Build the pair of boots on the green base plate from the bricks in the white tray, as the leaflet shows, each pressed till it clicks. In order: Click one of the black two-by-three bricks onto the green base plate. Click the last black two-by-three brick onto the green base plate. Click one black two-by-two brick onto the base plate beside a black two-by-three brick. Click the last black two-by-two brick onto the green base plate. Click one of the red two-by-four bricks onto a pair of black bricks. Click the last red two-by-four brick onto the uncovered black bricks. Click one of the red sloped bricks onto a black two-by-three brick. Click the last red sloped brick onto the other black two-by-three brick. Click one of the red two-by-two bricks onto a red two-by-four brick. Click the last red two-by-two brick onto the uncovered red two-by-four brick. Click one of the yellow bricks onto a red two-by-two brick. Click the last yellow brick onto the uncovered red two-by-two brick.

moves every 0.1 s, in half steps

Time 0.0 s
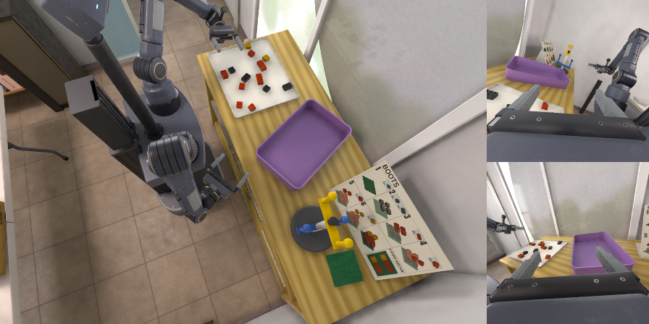C569 R498727335562507578578508438110e456648311 L492727477541507409414469459110e419667506

R498500500 L498498500
B499498504
B497493514
R498498498 B495487528
B493480542
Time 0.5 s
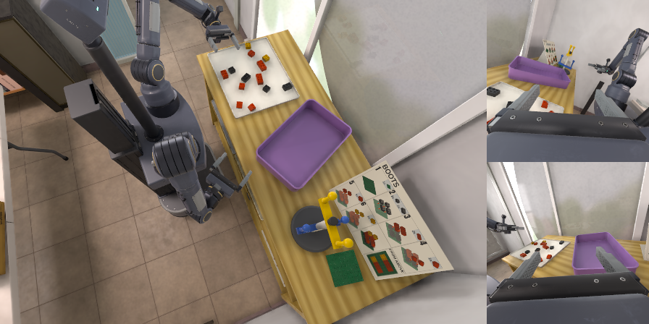C569 R501727336557507582581508442110e459648310 L487727477546507411417469454110e414667504

B491474554
B489469564
B488466571
B487463575
B487462579
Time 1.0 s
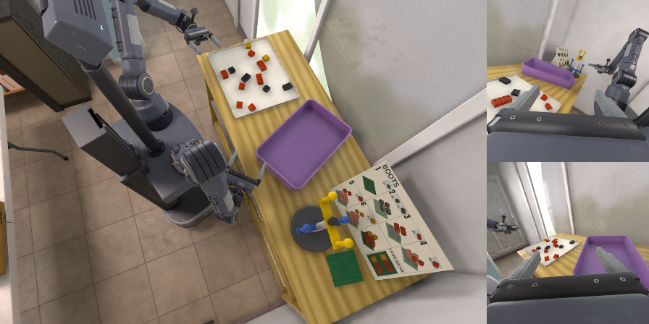C569 R513727342536507593593508464110e478648307 L466727476566507425430469435110e390667485

B487463578
B488465573
B489467567
B491472558
B492477548
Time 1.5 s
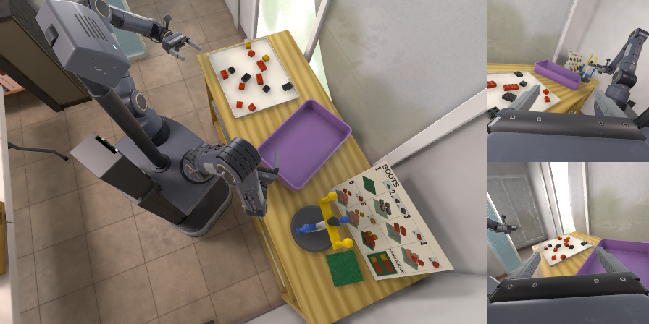C569 R525727351512507599599508487110e499648308 L446727469582507443448469420110e369667459

B494484534
L498500500 B496492518
hold
hold
hold
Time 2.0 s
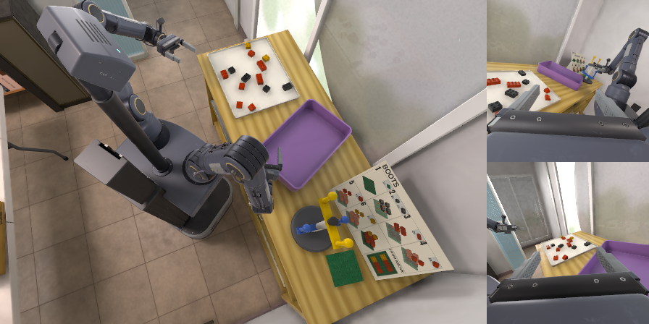C569 R526727353508507599599508492110e504648310 L442727468585507447452469418110e365667452

hold
hold
R497504518490496498495 L486494495510496502500
R494510542478490495485 L472486495520490505500
R489516572468484491500 L452478494532482507500
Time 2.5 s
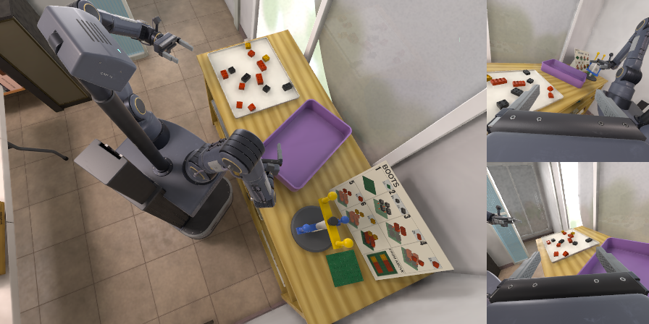C569 R525729359503517598600505496110e502646313 L439726467587514452456476413110e364663448

R488520590464480491474 L438472489540478512500
R488524606472476491500 L418466487541472516500
R487528616482474493479 L402462486537466518500
R487530616494474498500 L397464484523462513500
R487530620498476500493 L391466484512458510500
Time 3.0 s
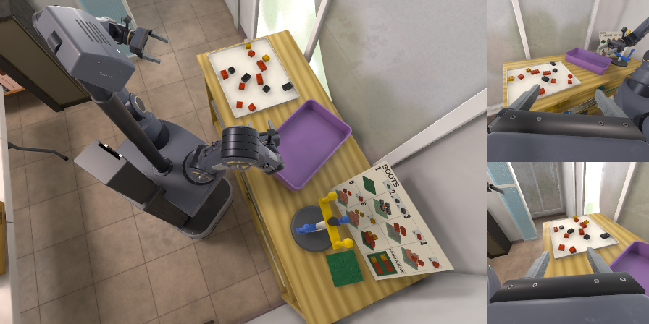C569 R522736388484534593598500517067e501645317 L416717464593535486485500401110e361645417

R489530618500476500500 L391474484504456510500
R487532620500476500500 L385478483499454514500
R487534618500476500500e607568520 L385484483497454518500
R487536618498476500500 L383490483495456522500
R489538616496476498500 L389494483493458522500
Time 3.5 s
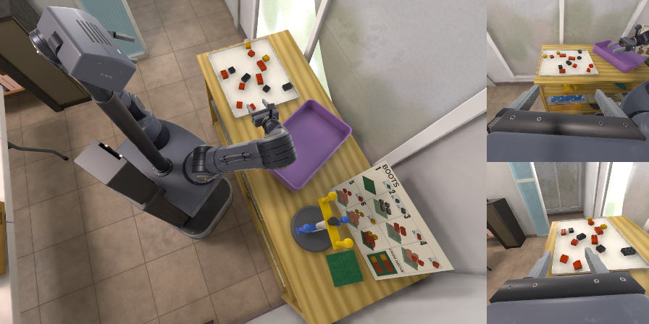C569 R519745418463535586592500539066e527660320 L386713460584549523526501403110e370639394

R489542616492476496500 L397498484491462520500
R489544614490476494500 L410500486491468518500
R489546616488476494500 L424500489491472514500
R489548612488478494500 L446500492494480510500
R489548612488478492500 L462500494496486508500
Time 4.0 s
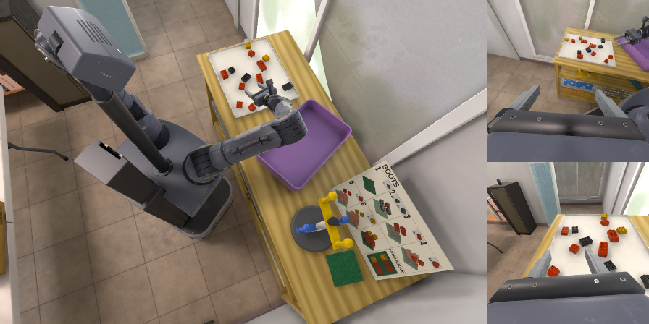C569 R517757448448544573582501558066e540675346 L368712457570560539549500413110e377638389

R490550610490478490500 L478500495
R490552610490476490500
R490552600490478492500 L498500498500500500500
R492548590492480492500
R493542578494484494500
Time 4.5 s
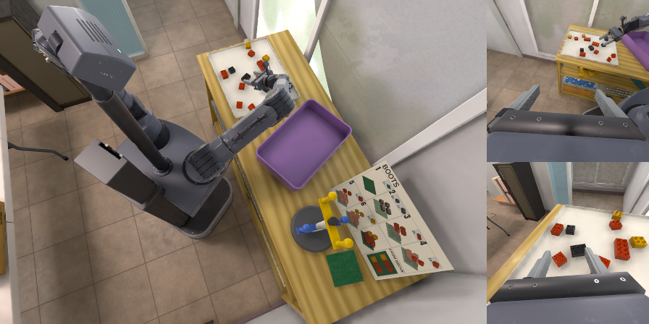C569 R515769474439554558568500573066e536689377 L366713457568562540551500414110e377638389

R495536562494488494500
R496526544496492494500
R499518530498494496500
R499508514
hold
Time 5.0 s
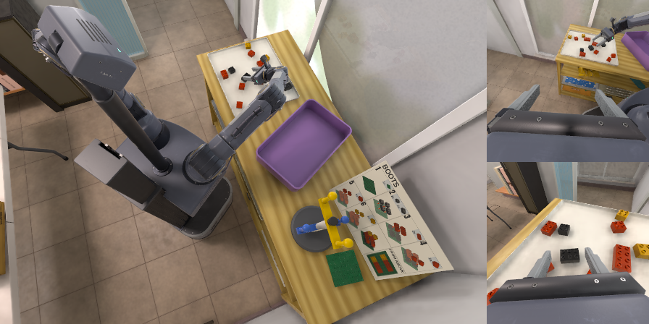C569 R514775484437557552564500577066e531699390 L366713457568562540551500414110e377638389

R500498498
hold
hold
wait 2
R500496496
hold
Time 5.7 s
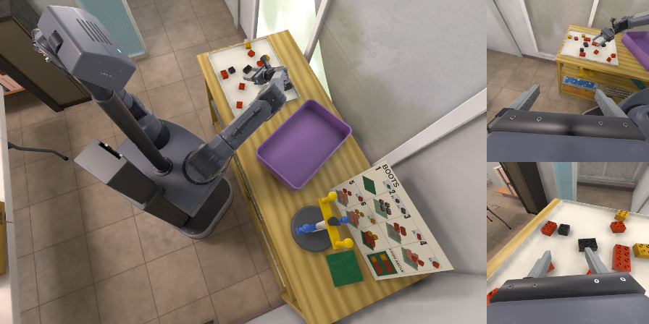C569 R514775483437557552564500577066e531699390 L366713457568562540551500414110e377638389

hold
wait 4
R497502514
R497504530
R494508550500502500500
R496508560500504500500
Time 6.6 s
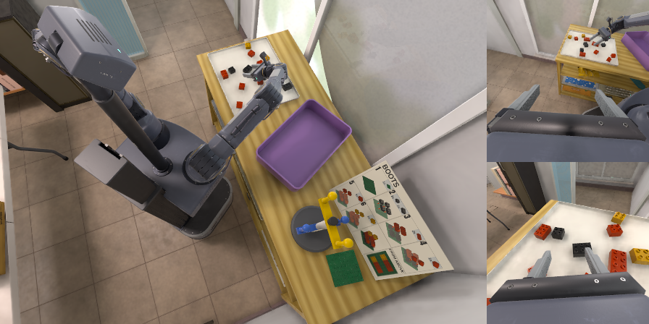C569 R514776491437557553564500576066e528703394 L366713457568562540551500414110e377638389

R493512562500504500500
R494518558
R494526540
R495532520502502498500
R500530504
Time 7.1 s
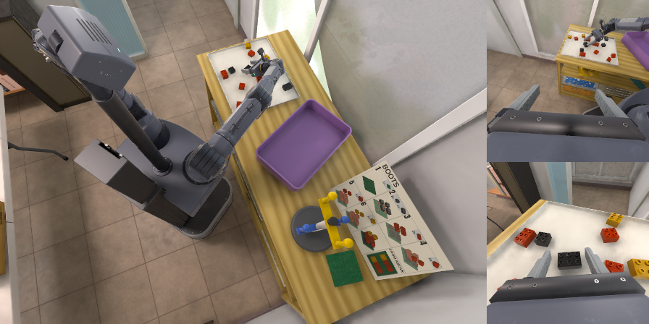C569 R512783502439558554566500575066e520718403 L366713457568562540551500414110e377638389

R500522500
R500512498
hold
hold
R500498498500500500460
R500498498500500500460
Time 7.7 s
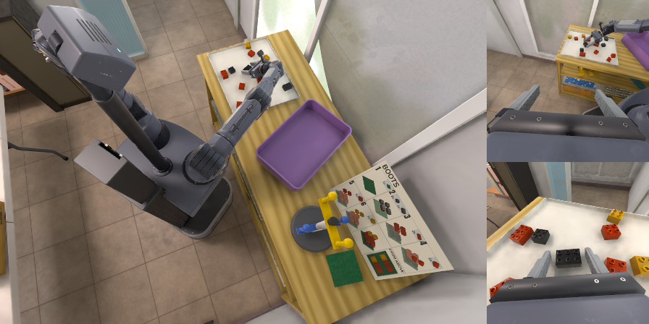C569 R512785502439557554566500575066e520721403 L366713457568562540551500414110e377638389

R498498498500500500460
hold
R500498498500500500460
R500498498500500500490
R500498496500500500490
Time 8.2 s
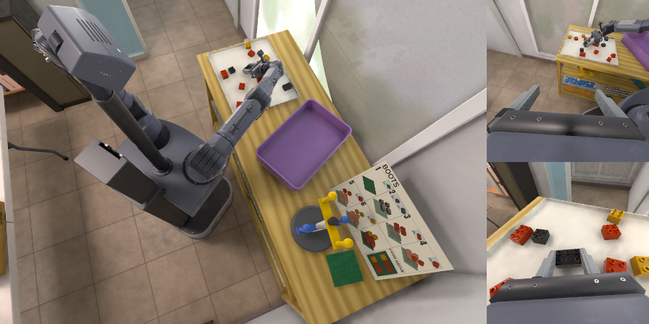C569 R512785502439558554566500575046e520721403 L366713457568562540551500414110e377638389

R500498496500500500490
R500498498
hold
hold
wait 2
R500476496
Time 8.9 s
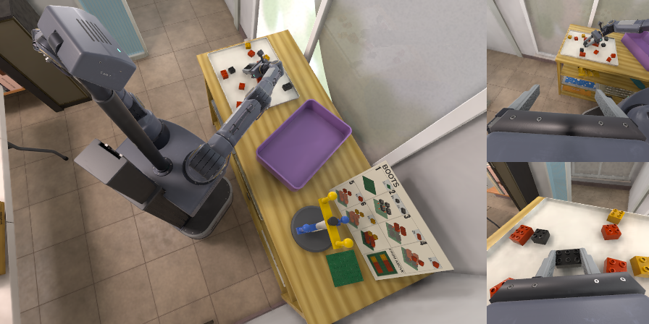C569 R512785502439558554566500575046e520721403 L366713457568562540551500414110e377638389

R502454496
R504436494 L498498496
R506438490
R521438475502506502500
R538444453502512504500
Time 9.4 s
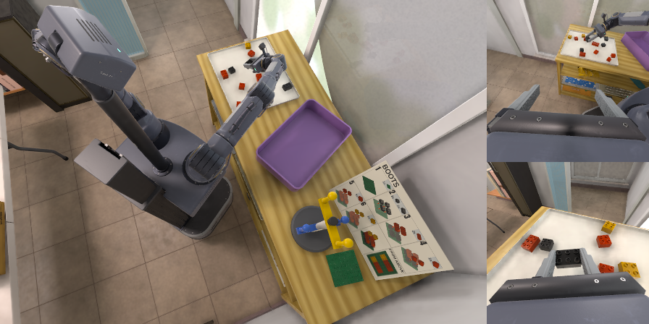C569 R514771500439557555567500574046e523708400 L365713457568562540551500414110e377638389

R561448420504520504500
R574452395504526504500
R577460377504528504500
R571470369504528504500
R566478363504528504500
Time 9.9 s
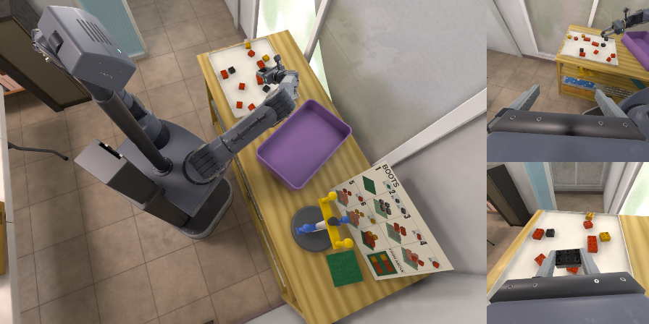C569 R532760474452553570582500557046e537685372 L366713457568562540551500414110e377638389

R560482358504528504500
R552486358504528502500
R550488358504528502500
R546486354504528502500
R542484354502528502500
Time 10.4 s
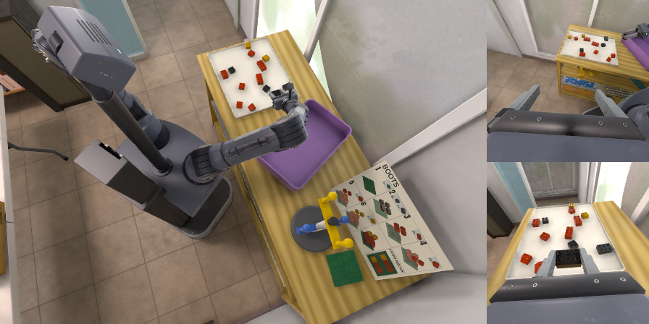C569 R547757437471549582594500533046e539672339 L366713457568562540551500414110e377638389

R538482353502530502500
R536480353502530500500
R534478349500530500500
R528474353500530500500
R524470349500532500500
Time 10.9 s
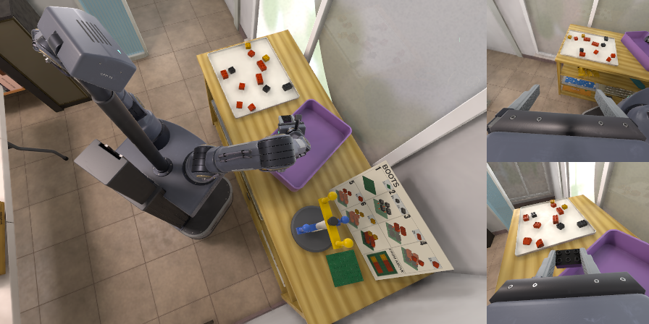C569 R556751398495549587600500506046e524659318 L366712457568562540551500414110e377638389

R520468351500532500500
R516464351498530502500
R512462350498532502500
R506458350496532502500
R500456352496532502500
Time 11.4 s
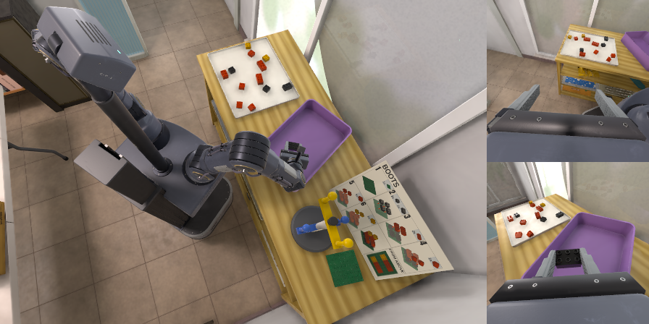C569 R559742360520550584597500477046e505647314 L366712457568562540551500414110e377638389

R496450350496532502500
R492450352496532502500
R490450349494532504500
R490454349494534506500
R492456346494534504500
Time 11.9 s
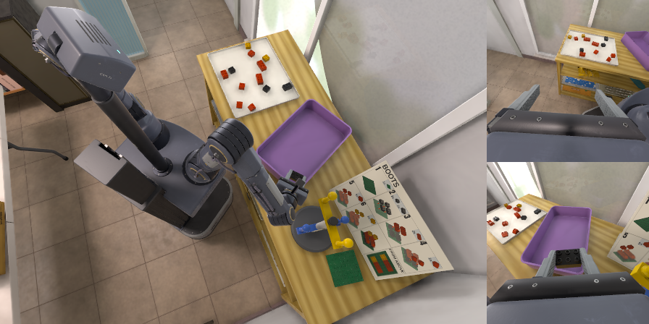C569 R557730321543555572586500449046e494642319 L366712457568562540551500414110e377638389

R494462346496534504500
R500472342496534506500
R508484342496536506500
R522502341496536504500e542532442
R536520345498534502500e545542428
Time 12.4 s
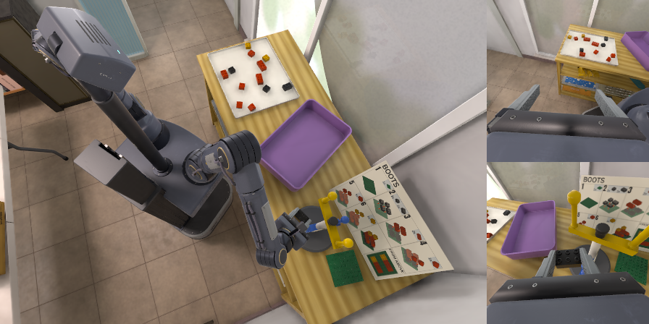C569 R558724281560559554567500425046e501647311 L365712457568562540551500414110e377638389

R550540356498532502500
R563558368498530502500
R575574383498528500500
R584588391500528500500
R592596410500526498500
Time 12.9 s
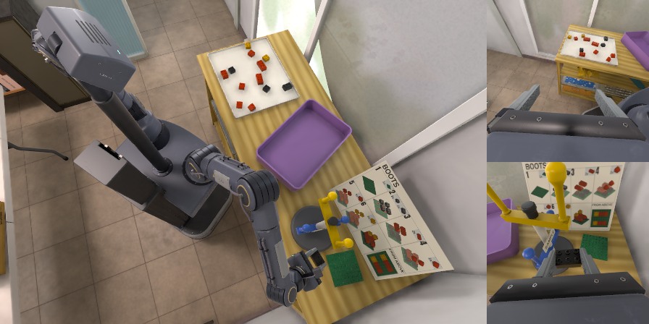C569 R574739247571560536545500411046e514664291 L366712456568562540551500414110e377638389

R597602426500524498500
R600608444500524496500
R598608458500524496500
R589602474500522496500
R577588487500518498500
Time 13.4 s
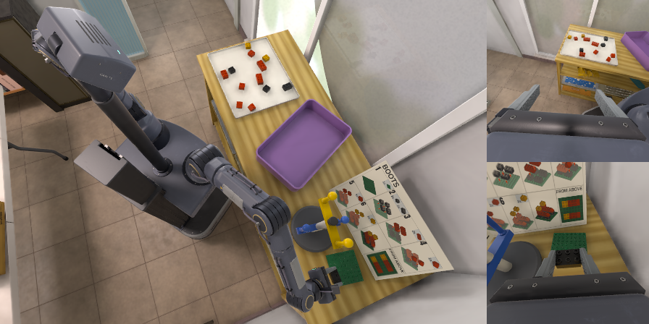C569 R597765232578558522527500404046e524688279 L366712456568562540551500414110e377638389

R558566496500514498500
R542544502500510498500
R524524505
hold
R500500504
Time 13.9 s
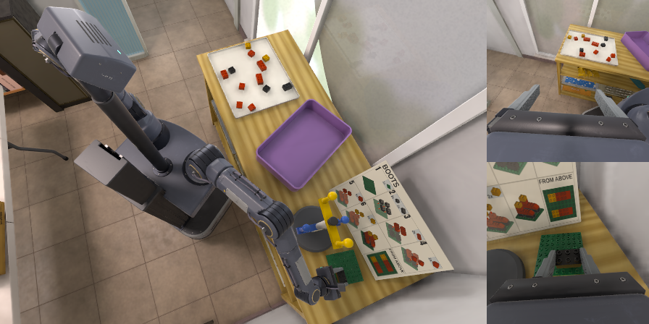C569 R607776231580557516519500402046e528697278 L366712456568562540551500414110e377638389

hold
hold
hold
R500498504
hold
R500496504
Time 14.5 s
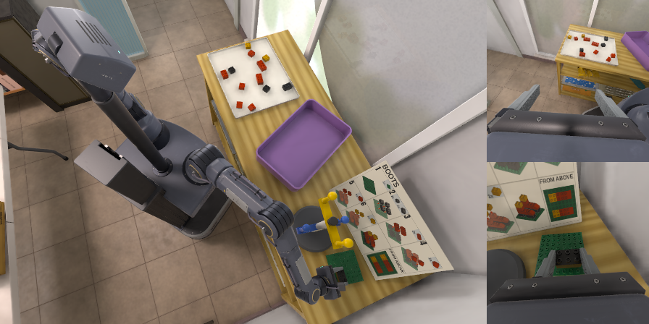C569 R607776232580557516520500402046e528697278 L366712456568562540551500414110e377638389

hold
hold
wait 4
R514502505
R532506505
R550510508500502500500
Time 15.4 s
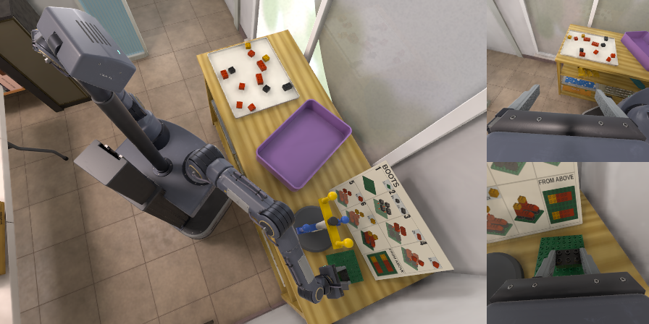C569 R611777232580557516520500402046e529699279 L366712456568562540551500414110e377638389

R560510508
R562512511
R554512508500502498500
R538514508
R520518505
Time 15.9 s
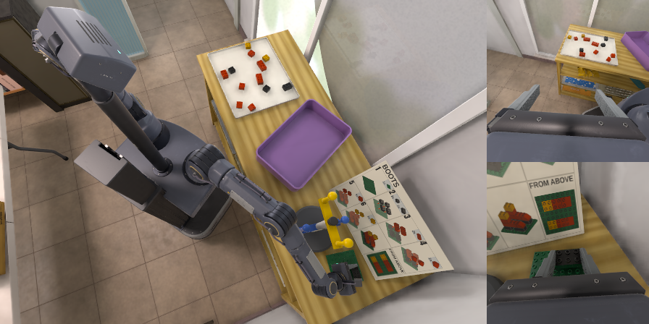C569 R624781234581557515518500402046e534710280 L366712456568562540551500414110e377638389

R508516502
R502512500
R498506500
R496504502
R498502502
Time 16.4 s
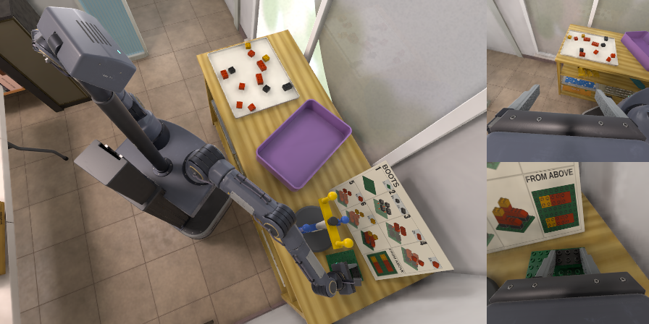C569 R625783234581557515518500402046e534713279 L366712456568562540551500414110e377638389

R498504502
hold
R498504502500500502500
hold
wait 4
R498500500
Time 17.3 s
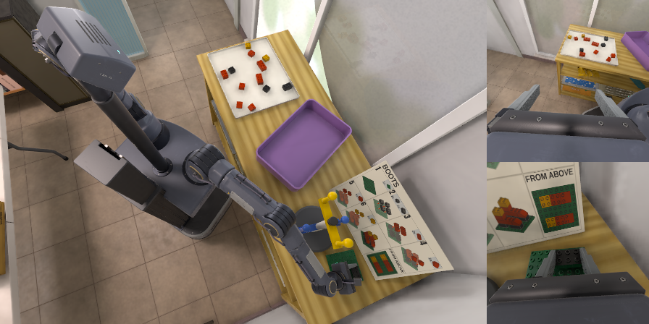C569 R625783234581557515518500402046e534714280 L366712456568562540551500414110e377638389

R498496500
hold
R500496502
hold
R500498502
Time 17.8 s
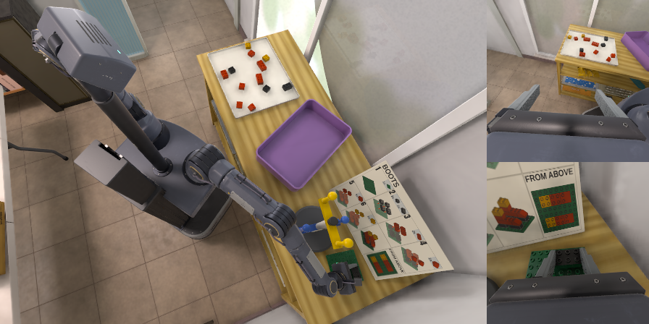C569 R625783234580557515518500402046e534714280 L366712456568562540551500414110e377638389

R498500500
R498500500
R498502502
R498504502
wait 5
R498508502500500502500
R498510502
R498514502500500504500
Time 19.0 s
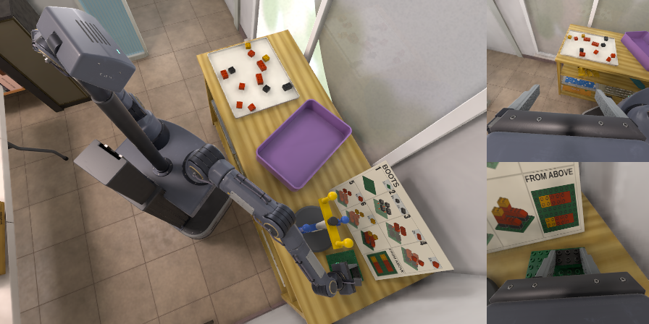C569 R625783234581557515518500402046e534714279 L365712457568562540551500414110e377638389

R498516502
hold
hold
R498508502
R498502502
R498500502
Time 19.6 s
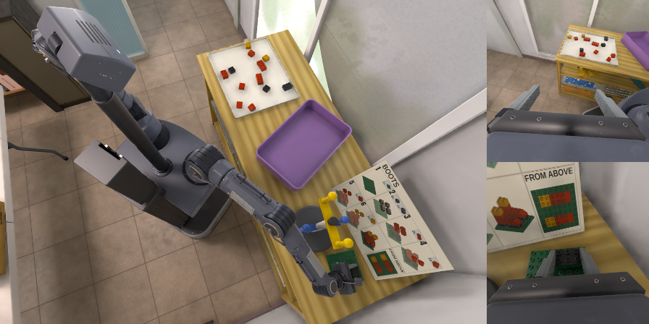C569 R625784234580558515518500402046e534714280 L366712456568562540551500414110e377638389

R500500502
hold
R500502502
hold
R498504502
R498506502
R498508502
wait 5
R498510502
R498512502
R498514502
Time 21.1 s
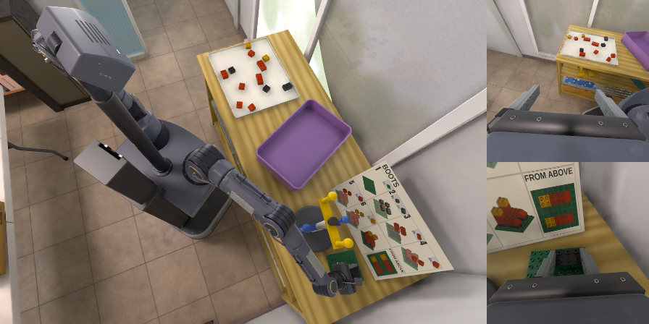C569 R625784234580558515518500402046e534714280 L365712457568562540551500414110e377638389

R498516502
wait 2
R498508502
R498502502
R498500504
hold
